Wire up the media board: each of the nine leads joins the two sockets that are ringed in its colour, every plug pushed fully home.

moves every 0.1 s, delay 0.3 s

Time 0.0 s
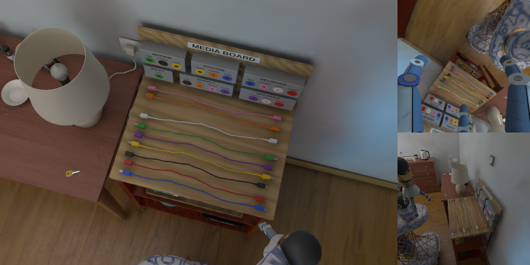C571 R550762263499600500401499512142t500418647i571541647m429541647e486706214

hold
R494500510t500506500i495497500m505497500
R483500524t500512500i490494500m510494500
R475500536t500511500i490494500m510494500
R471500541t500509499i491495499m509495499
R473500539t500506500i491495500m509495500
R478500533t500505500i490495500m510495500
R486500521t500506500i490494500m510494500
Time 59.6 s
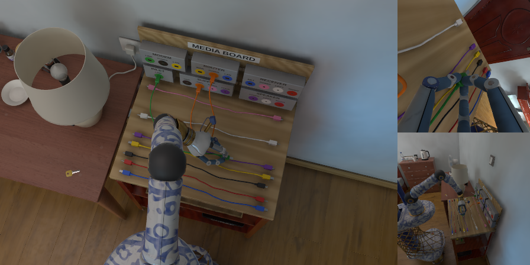C571 R522849351577559478503462408006t500486646i503502641m488508646e484747318

R443501481494499476500
R448500486496498478500
R458496498502494486500
R469493510508488495500i497498498m514485489
R478491520513484503500t500511495i500499500m511487491
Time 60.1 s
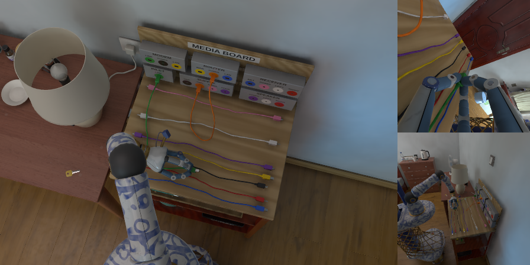C571 R493847339593527477491455411005t500486646i503502641m488507646e458757321

R483491527515481508500t500509496i502501502m509488493
R485492529516480510500
R487493528517480510500t500510495i500501500m511487492
R488493528517481510500t500512494i497498498m512486491
R489494528517481511500t500513493i494497495m514485489
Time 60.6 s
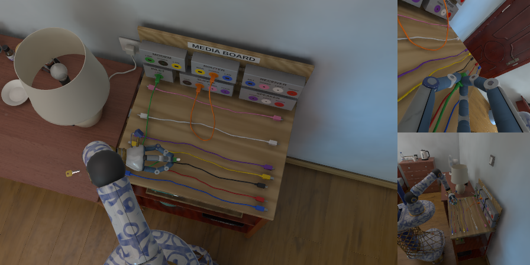C571 R479843349596528507514474404006t500486646i504502642m488507646e445756316

R490494527517480512500i495497496
R491494526516480512500i496497497
R492493526516481513500i497498498
R493493526516481514500
R494492526515480514500
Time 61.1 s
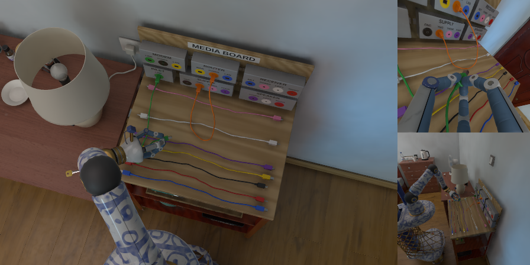C571 R472840365579537549549510413005t500486646i503502640m488507646e445745309

R493492526514480514500
R494491527514481515500
R494491527514481515500
R494490527513480515500
R493489528513479516500i498498499
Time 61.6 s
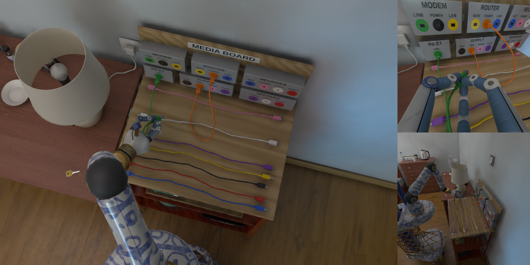C571 R467836379547536581567545441005t500486646i503502640m488507646e450738306

R493487529513479516500
R493487530512479516500
R494487532512479516500
R496488533512480515500
R499491534511482513500
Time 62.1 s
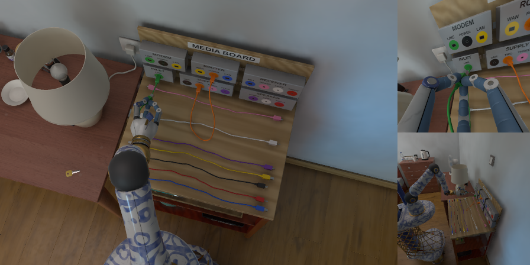C571 R461830395506523597565573479005t500486646i503502641m488507646e463738311

R503493533509485511500
R506496528506490507500
R507498522503495503500i499499500
R505499513
hold
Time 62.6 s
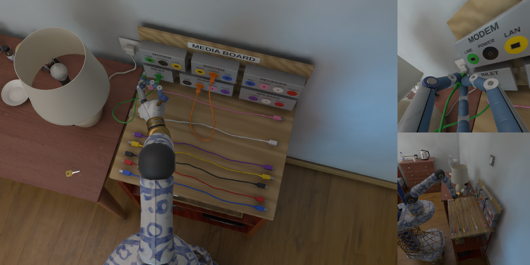C571 R459825412473503596547588510005t500486646i503502641m488507646e478748319

hold
hold
R500500500t500513494i494496496m517490490
hold
hold
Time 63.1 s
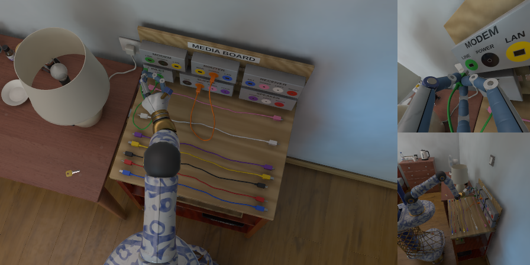C571 R460825416470501595545588513005t500486646i503502641m488507646e481752320

Rt500509496i499499499m512492493
hold
Ri498498499
hold
hold
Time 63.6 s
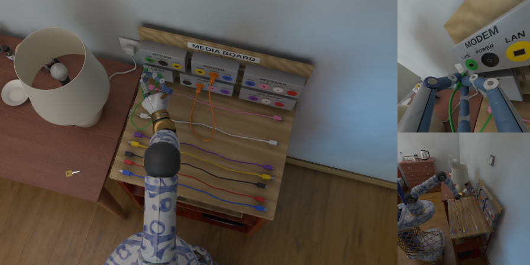C571 R460825416470501595545588513005t500487646i503503641m489509646e481752320

hold
R501500503499502500500
R502499506498504500500
R502499507498506500500
R502499507498505500500
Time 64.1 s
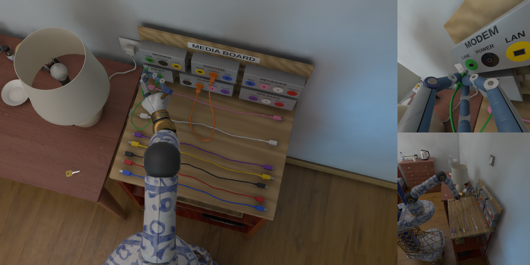C571 R460825417471502596545588513005t500487646i504503642m489510646e481752320

R502500507499503500500
R503499508
R502500507500501500500
R502500506
R501499505
